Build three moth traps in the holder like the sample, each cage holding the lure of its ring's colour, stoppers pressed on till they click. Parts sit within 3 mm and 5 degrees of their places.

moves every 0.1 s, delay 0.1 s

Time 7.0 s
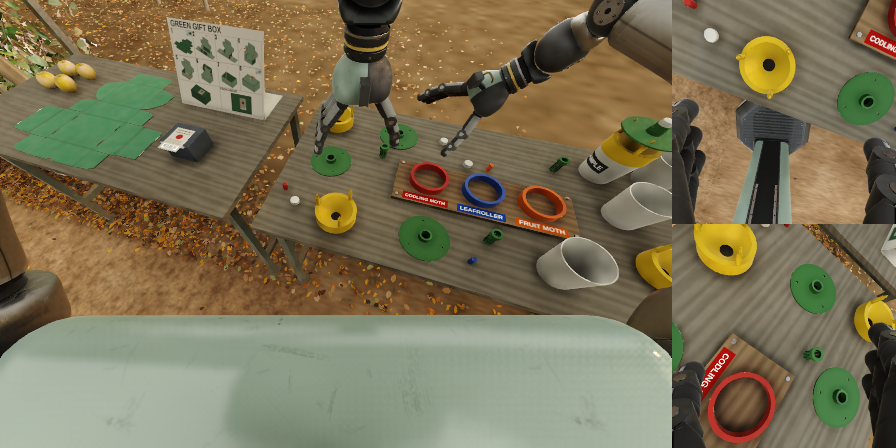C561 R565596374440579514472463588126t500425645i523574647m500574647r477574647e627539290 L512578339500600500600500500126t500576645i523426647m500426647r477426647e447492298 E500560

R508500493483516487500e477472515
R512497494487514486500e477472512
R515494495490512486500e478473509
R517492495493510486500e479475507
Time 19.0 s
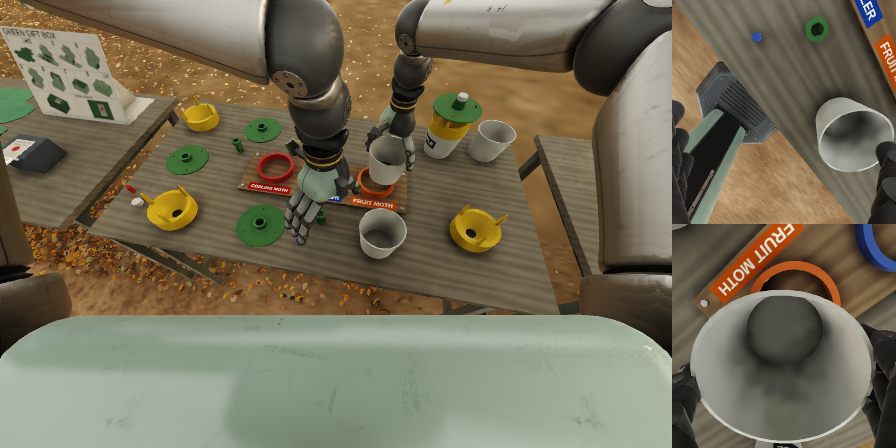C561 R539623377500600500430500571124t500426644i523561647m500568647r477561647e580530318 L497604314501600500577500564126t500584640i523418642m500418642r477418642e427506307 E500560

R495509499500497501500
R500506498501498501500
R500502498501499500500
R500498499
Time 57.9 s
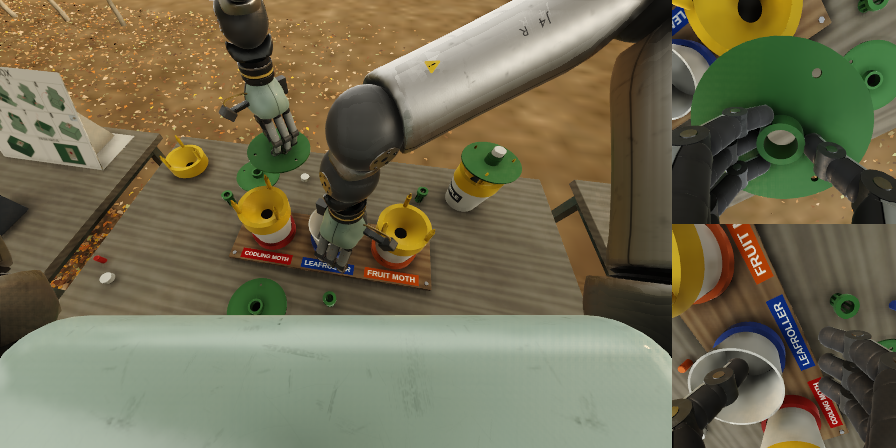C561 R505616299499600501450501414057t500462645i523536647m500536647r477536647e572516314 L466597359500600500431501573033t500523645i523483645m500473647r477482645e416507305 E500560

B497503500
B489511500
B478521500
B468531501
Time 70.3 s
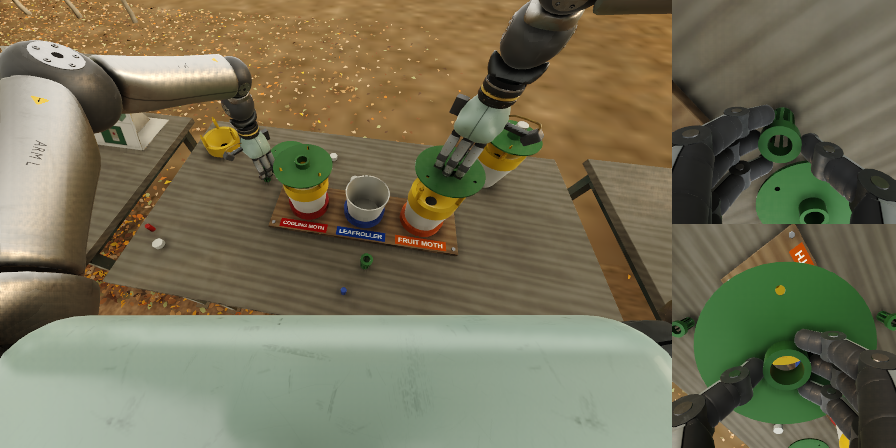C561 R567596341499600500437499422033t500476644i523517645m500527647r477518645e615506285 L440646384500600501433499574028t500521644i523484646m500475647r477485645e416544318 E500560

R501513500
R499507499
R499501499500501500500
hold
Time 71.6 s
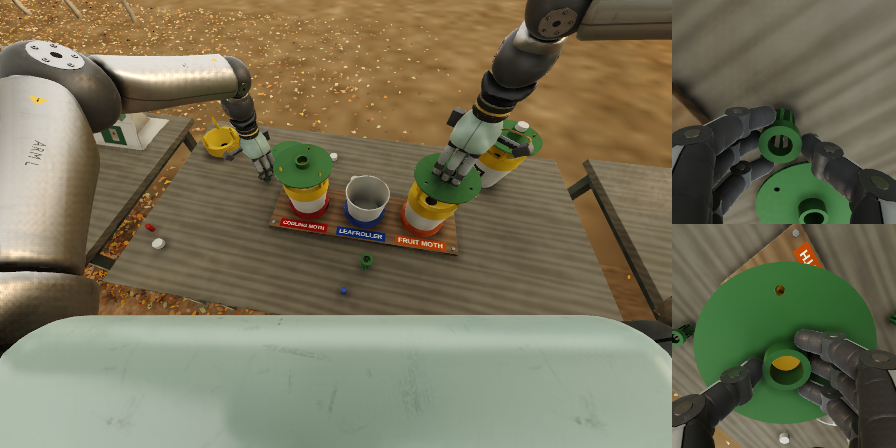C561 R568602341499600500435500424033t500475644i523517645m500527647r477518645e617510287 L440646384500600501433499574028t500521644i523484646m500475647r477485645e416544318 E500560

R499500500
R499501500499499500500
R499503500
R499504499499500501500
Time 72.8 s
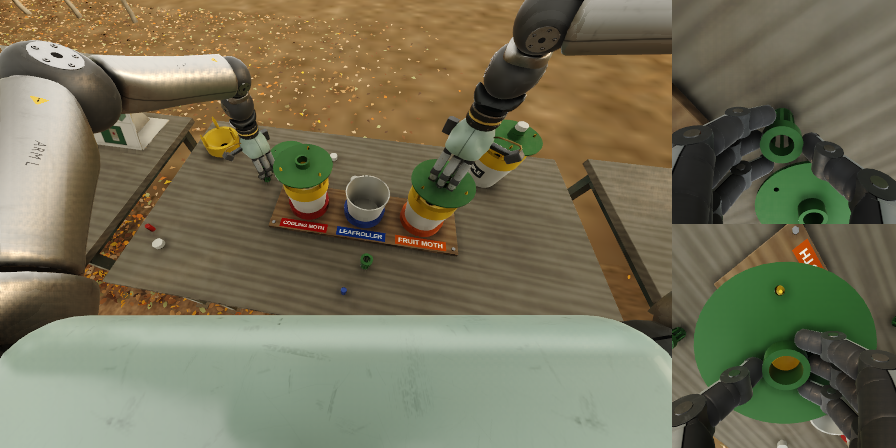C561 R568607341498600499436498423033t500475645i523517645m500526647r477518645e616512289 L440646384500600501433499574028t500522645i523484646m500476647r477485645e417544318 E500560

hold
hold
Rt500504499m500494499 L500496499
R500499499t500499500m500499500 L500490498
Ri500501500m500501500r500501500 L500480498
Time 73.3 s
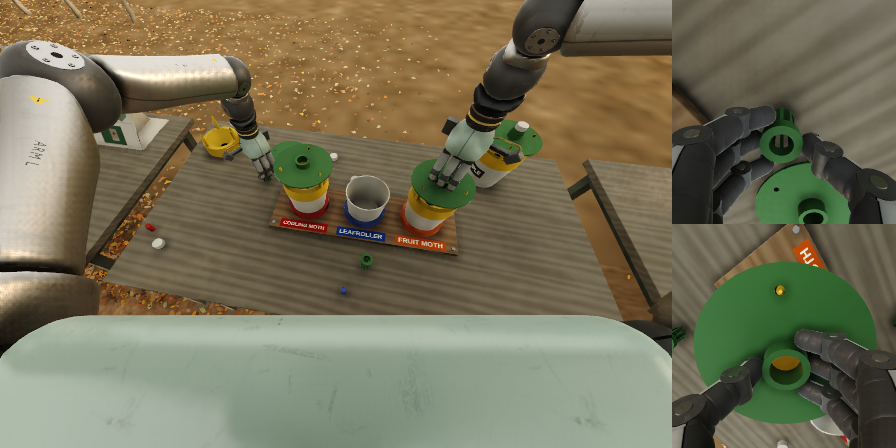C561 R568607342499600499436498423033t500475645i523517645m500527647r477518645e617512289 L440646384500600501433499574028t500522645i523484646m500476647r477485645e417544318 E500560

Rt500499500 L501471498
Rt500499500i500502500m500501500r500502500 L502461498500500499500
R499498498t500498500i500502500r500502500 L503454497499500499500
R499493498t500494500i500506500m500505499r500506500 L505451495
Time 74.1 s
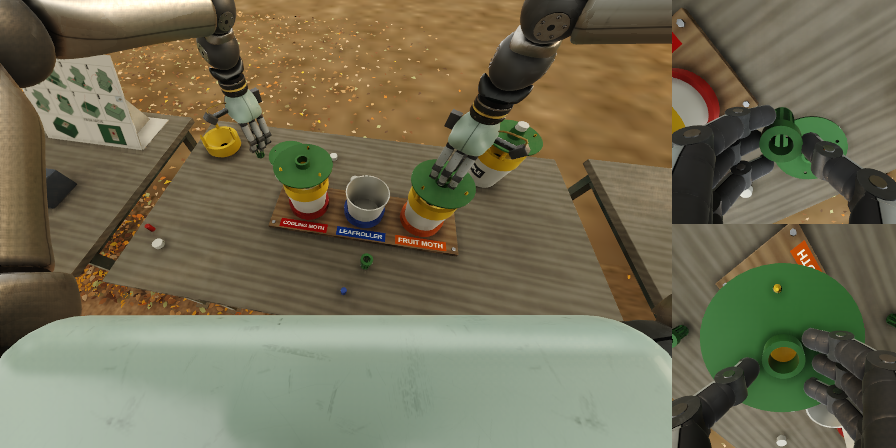C562 R567602340498600499436498423042t500471645i523524646m500531647r477524646e616510287 L444612381501600500433500574028t500521645i523484646m500476647r477485645e415524313 E500560

R464489471t500495500i500507500 L524458481e514469490
R460498468i500504500m500500499 L528464479e514472490
R460503468m500499500 L532469477e515473489
R461507468 L536475474e514479491
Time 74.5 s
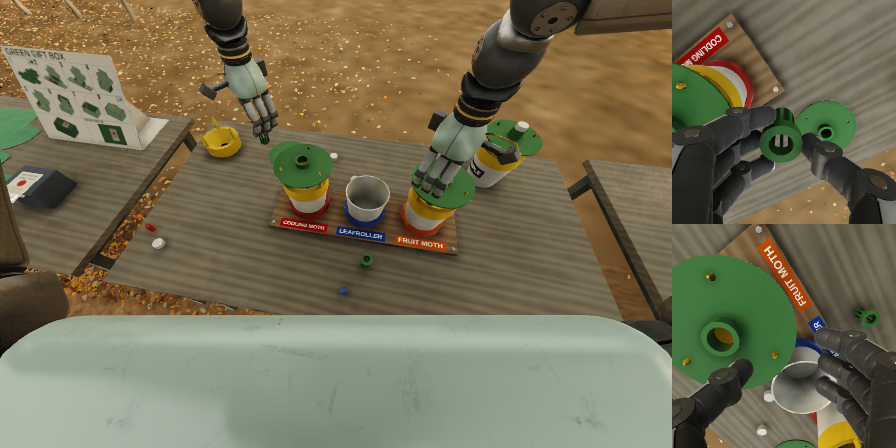C561 R553597329499600500436500423052t500465645i523533646m500535647r477533647e612505288 L454594374500600500433500574028t500521645i523484646m500476647r477485645e419510308 E500560

R461510468 L538479472e514481491
R463515469 L538486472499500499500e515484492
R464522470 L538493473e514490496
R468529474500500500500 L528506479
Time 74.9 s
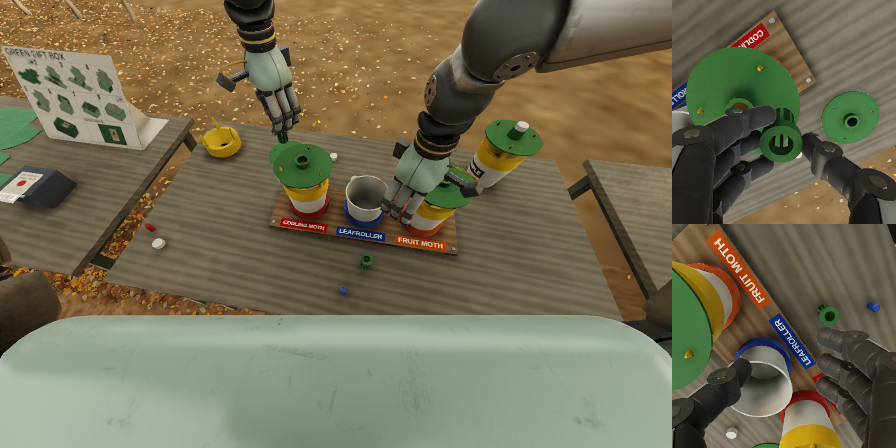C561 R536602316500600500436500423052t500465645i523534646m500534647r477533647e603503294 L471585363501600499433501574028t500521645i523484646m500476647r477485645e425500303 E500560

R473536478 L517515487
R479541484 L507517494
R486543488e476524525 L503512498
R492538491 L501506498
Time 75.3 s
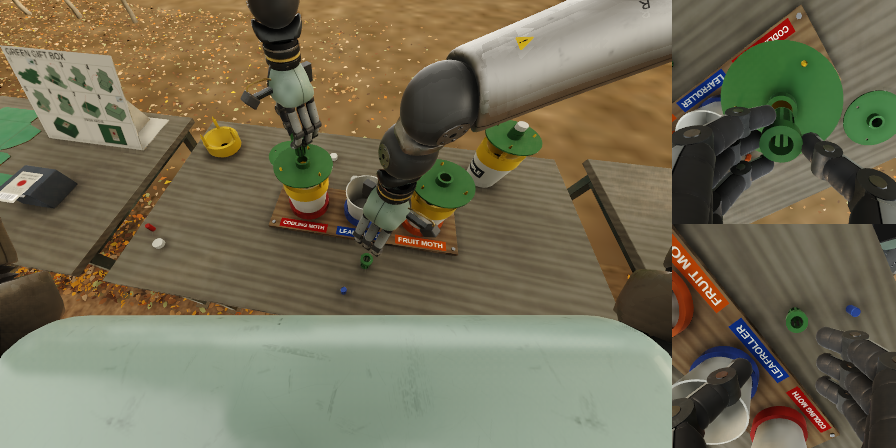C561 R525617306500600500436500423052t500465645i523534646m500534647r477533647e590509306 L480590357501600499433501574028t500521645i523484646m500476647r477485645e427502305 E500560

R497530494
R499522497501500500500
R500513498
R500506498
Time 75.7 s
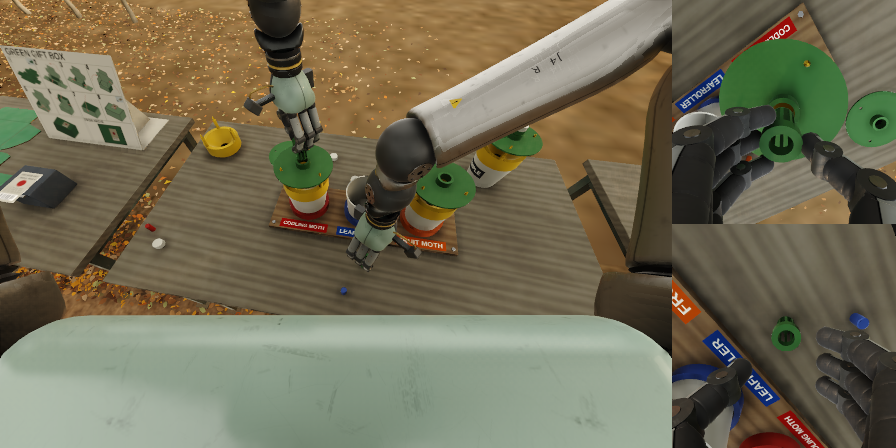C561 R522631304500600500436500424052t500465645i523534646m500534647r477533647e583518313 L480592356501600499433502575028t500521645i523484646m500476647r477485645e426503305 E500560

hold
hold
R500499499
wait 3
R499499500
hold
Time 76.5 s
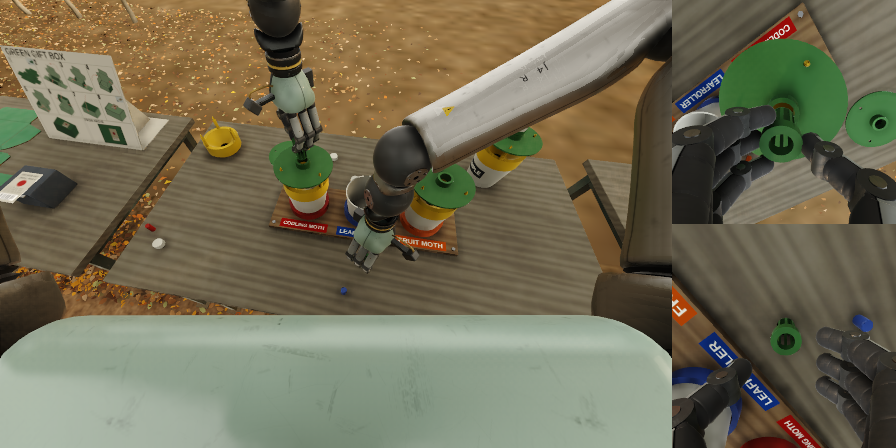C561 R522633304500600500436500424052t500465645i523534646m500534647r477533647e582520314 L480592356501600499433502574028t500521645i523484646m500476647r477485645e426503305 E500560

R499500499
hold
hold
R501505499 L500501499
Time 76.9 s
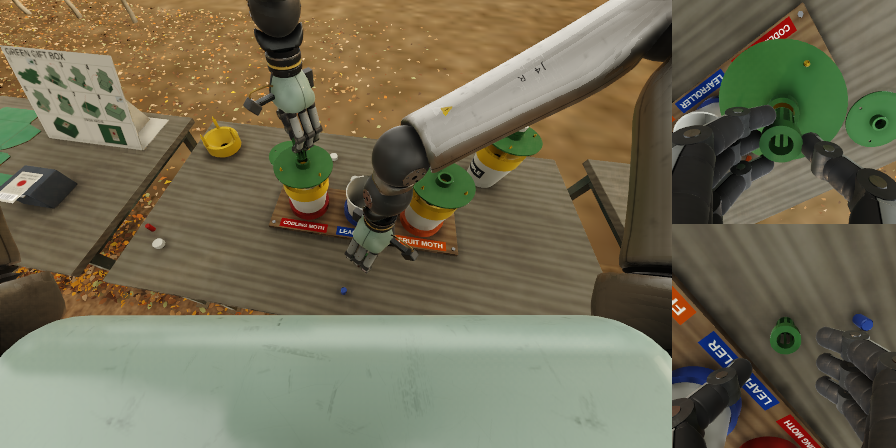C561 R522633304500600500436500423052t500465645i523534646m500534647r477533647e582520314 L480592356501600499433502574028t500521645i523484646m500476647r477485645e426503305 E500560

R501511498 L500503499
R501517498500500501500 L500505499
R501519499t500502500i500499500m500498500r500498500 L500507499
R501520500t500505500i500495500m500495500r500495500e494514505 L500511499
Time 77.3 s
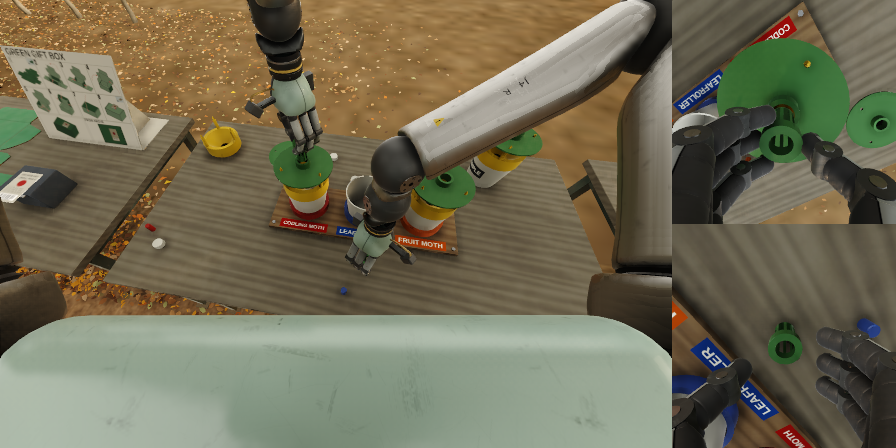C561 R522639304499600500436499424052t500465645i523534646m500534647r477533647e582523315 L480594356501600499433502575028t500521645i523484646m500476647r477485645e426503306 E500560

R500518499t500508500i500492500m500491500r500491500e494512505 L500513499
R499513498t500511500i500489500m500489500r500489500 L499514499
R500508499t500512500i500488500m500488500r500488500 L500514499
Rt500512500i500488500m500488500r500489500 L500513498
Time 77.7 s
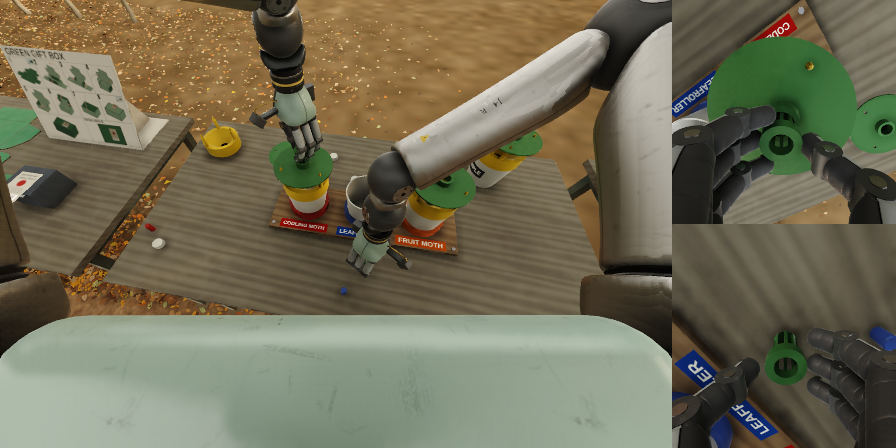C561 R522646304499600500436499424035t500473645i523525646m500525647r477524647e580529318 L480600356501600499433502574028t500521645i523484646m500476647r477485645e426506307 E500560

Rt500501500i500495500m500499500r500495500 L500511498
Rt500498500i500495500r500496500 L500507499
Rt500504498i500500499m500495498r500499499 L500504499t500494498m500510497
Rt500509497i500498499m500493498r500498499 L500502499t500498499m500503499
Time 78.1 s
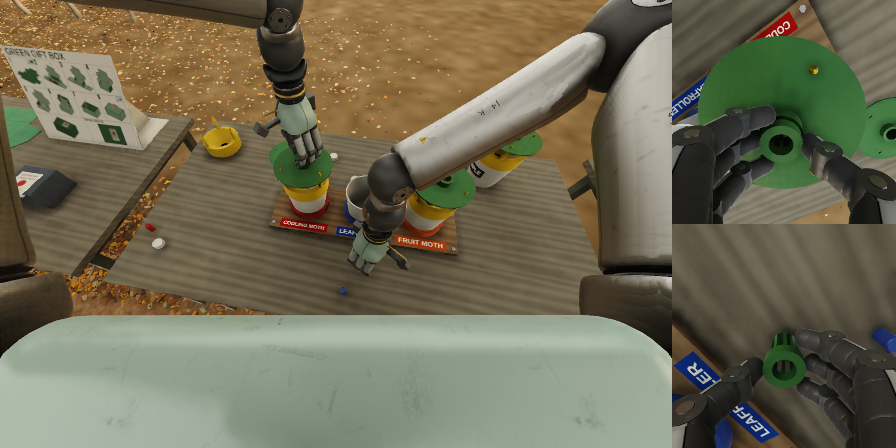C561 R522646304499600500436499424031t500475645i523517646m500524647r477517647e580529318 L480604356501600499433502574028t500521645i523484646m500476647r477485645e425509309 E500560

R500499499t500513496i500497499m500491498r500496498 Lt500501500m500499500
R500495499 Li500499500r500499500
R500489499t500510497m500490497 L500500499t500501500i500498500m500499500r500498500
R500480500t500508498m500488497r500499500 Lt500501500
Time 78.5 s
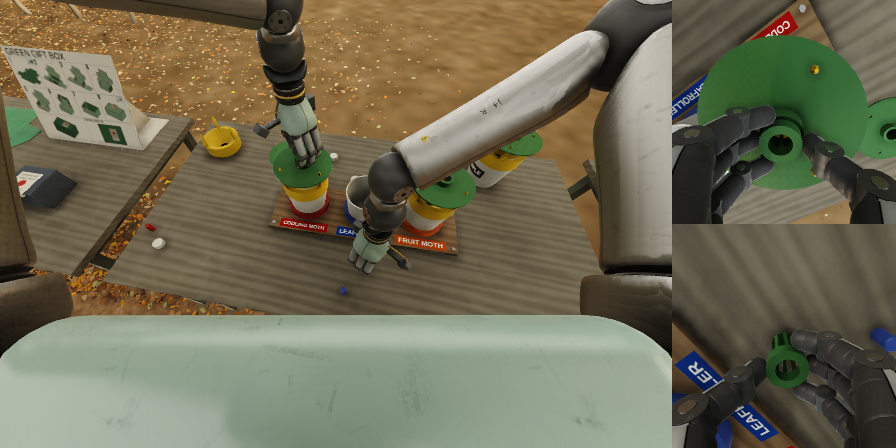C561 R522645304499600500436499424028t500479644i523514645m500525648r477513645e580529318 L480605356501600499433502574031t500523645i523484646m500474647r477485645e425509309 E500560

R500471501t500507498 L500498498t500504500i500496500m500497500r500496500
R501460502 L500492498t500508500i500492501m500494500r500491501
R504453502e516465480 L499485499t500511499i500488501m500491499r500487501
R507449505 L493476498t500508500i500489501m500494500r500489501
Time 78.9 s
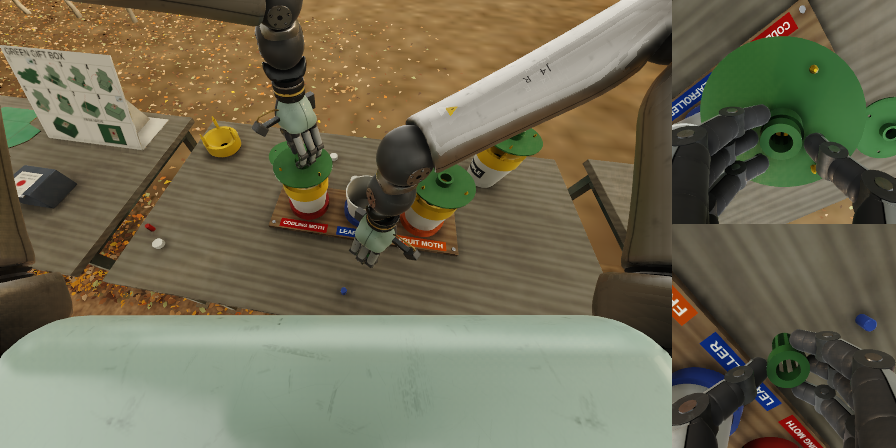C561 R523631305499600500436500424028t500479644i523514645m500525648r477513645e584520313 L480603356501600499433502574040t500527646i523479646m500470647r477479646e425509309 E500560

R510448508 L484471495t500499499i500498500m500503499r500497500
R515451511 L468479492t500496500i500501500m500507500r500501500e479487485
R519454515 L453491490
R523459520 L447502490m500505500
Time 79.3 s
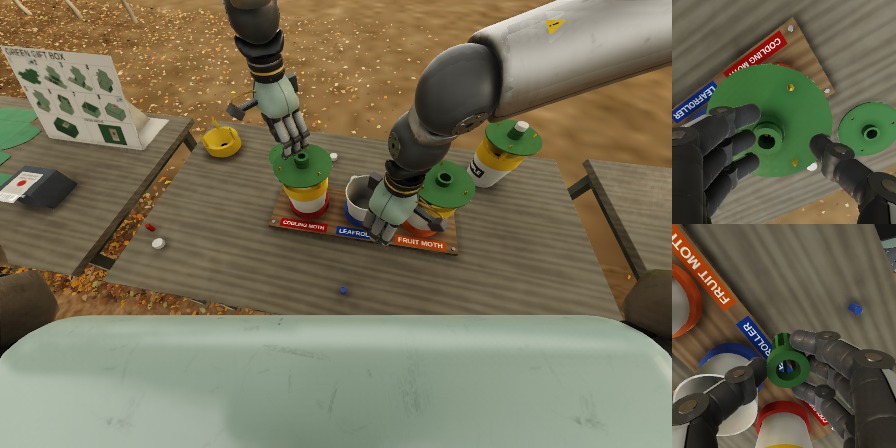C561 R529609309499600500436500423028t500479644i523514645m500525648r477513645e594506302 L469593354501600499433502575041t500530645i523473647m500471647r477473646e419503304 E500560

R528464524e525489474 L445509490500500501500
R534471527m500486496e522493477 L447514489m500501500
R537477528e519498482 L449516489
R539482529e516501486 L450518489
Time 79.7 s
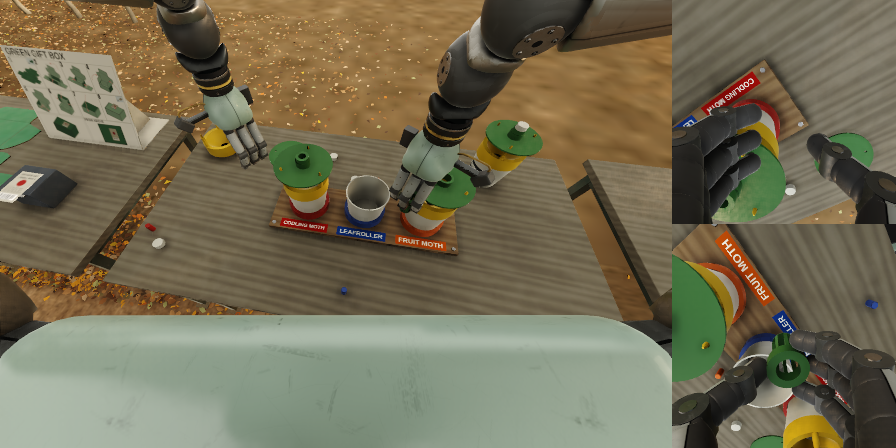C561 R542594320499600500436499423028t500479644i523514645m500525648r477513645e607502290 L446598350501600499433501575037t500528645i523474647m500474647r477474646e402505296 E500560

R540485531e512502490 L450519489
R540488532e509502493 L450520490
R539492530e505502496 L450520490
R533497525 L450521489e469525483
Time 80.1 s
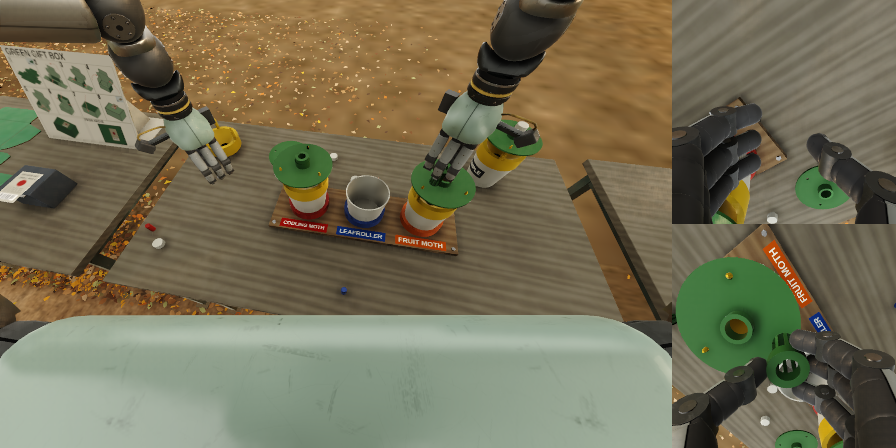C561 R559588334499600500436499423028t500479644i523514645m500525648r477513645e613502284 L424607346501600499433501574037t500528645i523474647m500474647r477474646e387510288 E500560

R525502518 L451521489e471526483
R513508510 L450523489
R504510503 L451522490e478524482
R501506500 L451521490e480524482
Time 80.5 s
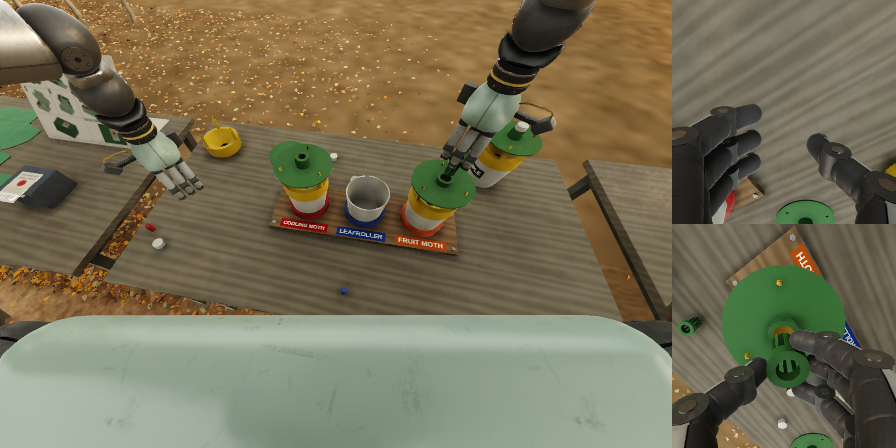C561 R568590341499600500436499423028t500479644i523514645m500525648r477513645e615504284 L402617342501600499433501574037t500528645i523474647m500474647r477474646e374521279 E500560

L451521490e482526483
L451522489501500501500e484525483
L451522489e486526484
L453521490e489523486
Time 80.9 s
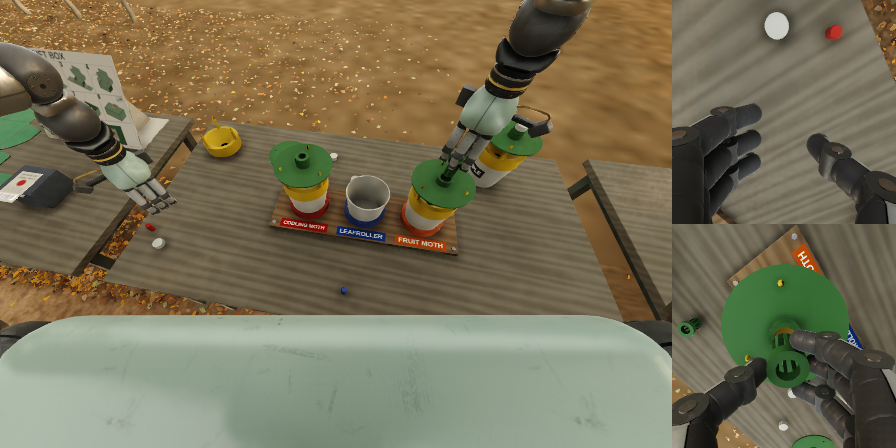C561 R568591342499600500436500423028t500479644i523514645m500525648r477513645e615505285 L380626338501600500433501574037t500528645i523474647m500474647r477474646e366532270 E500560

L455520490
L461517492
L469513494e497511496
L479508495
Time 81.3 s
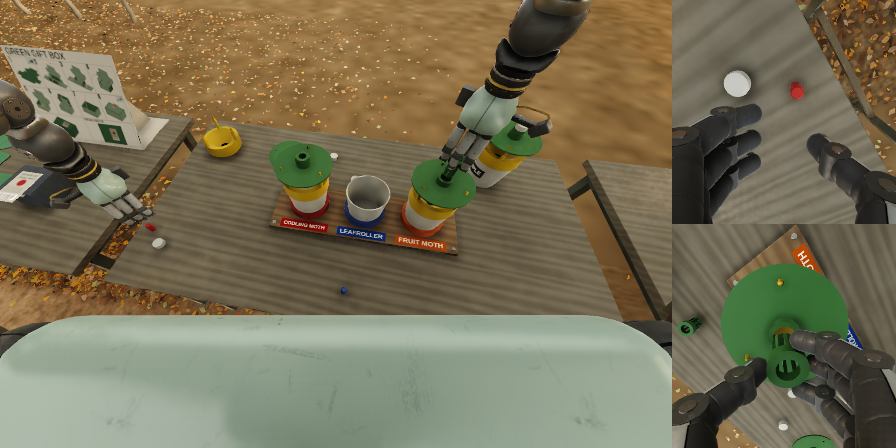C561 R568591342499600500436500423028t500479644i523514645m500525648r477513645e616505285 L362635335501600500433501574037t500528645i523474647m500474647r477474646e362540265 E500560

L488504496
L495501498
hold
hold
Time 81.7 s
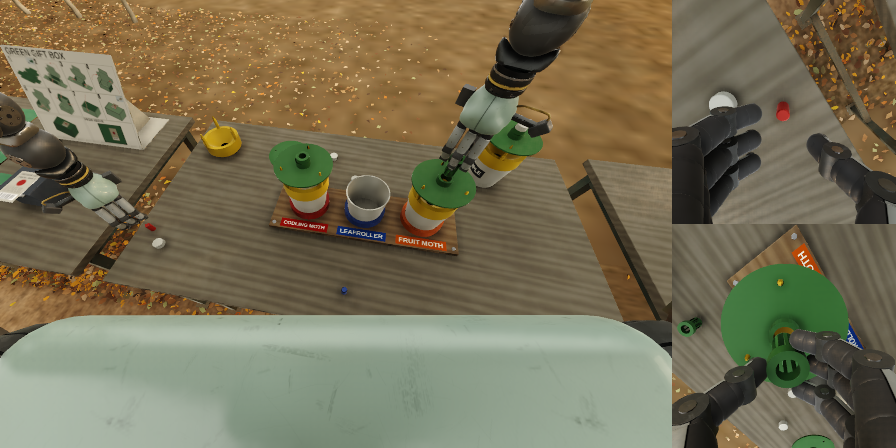C561 R568591342499600500436500423028t500479644i523514645m500525648r477513645e615505285 L357637333500600500433500574037t500528645i523474647m500474647r477474646e361543264 E500560

hold
hold
hold
L502498500
R502500499 L503498500
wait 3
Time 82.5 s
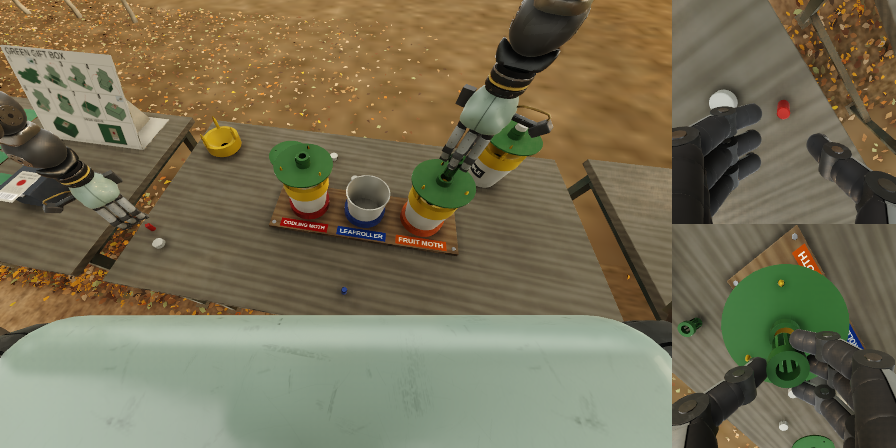C561 R569591342499600500436500423028t500479644i523514645m500525648r477513645e615505285 L357637334500600500433500574037t500528645i523474647m500474647r477474646e361542264 E500560

R501501499497500502500 L500505499
R502504500495500504500 L500512498e500508503
R502507500 L500519498
R501509499499500501500 L500524498501499500500t500498500i500502500m500502500r500501500
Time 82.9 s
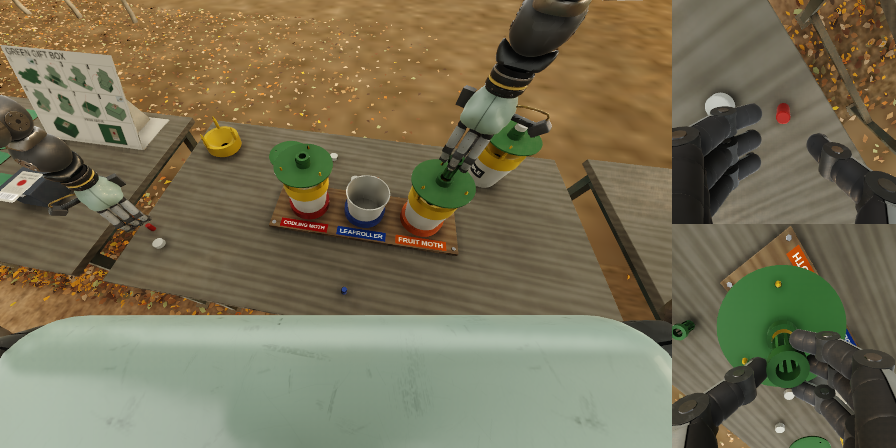C561 R569593342496600496436494424028t500479644i523514645m500525648r477513645e615506286 L357641334500600500433500574037t500528645i523474647m500474647r477474646e361544264 E500560

R501511498 L501523499t500494500i500505500m500506500r500504500e500511503
R501513498 L501519499t500491500i500508500m500509500r500508500e501512505
R501514499 L501513499t500489500i500510500m500511500r500510500
R501514499 L501507499t500488500i500512500m500512500r500511500
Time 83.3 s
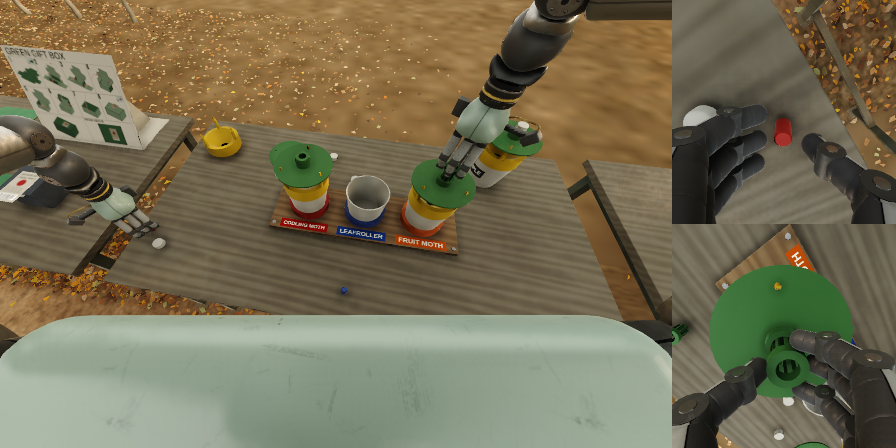C561 R569598342496600495436494423028t500479644i523514645m500525648r477513645e616508287 L357651334500600501433500574025t500522645i523479647m500480647r477479646e361549265 E500560

R501514498 Lt500495500i500505500m500506500r500509500
R501512499 Lt500494500i500505500m500505500r500504500
R501507499500500501500 Lt500498499i500501500m500503499r500499500
R501504499t500505499m500489497 Lt500494498i500502499m500505498r500500499
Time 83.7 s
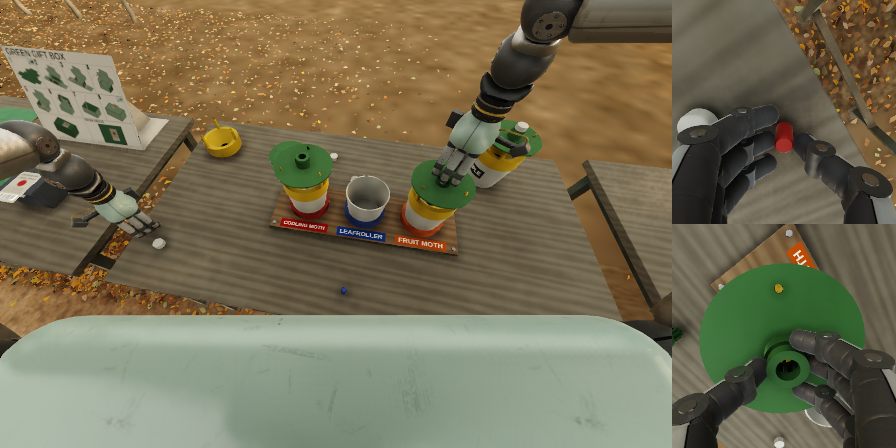C561 R569604342496600495436494424028t500479644i523514645m500525648r477513645e617511289 L357652334500600501433499574012t500516646i523487647m500486648r477488646e361550266 E500560

Rt500502500m500496499 Lt500491496i500503498m500507497r500502499
Rt500499500m500501500 Lt500490496i500504499m500508497r500504499
Ri500501500r500501500 L501494500i500503499m500509497
Rt500499500i500502500m500501500r500502500 L502489500
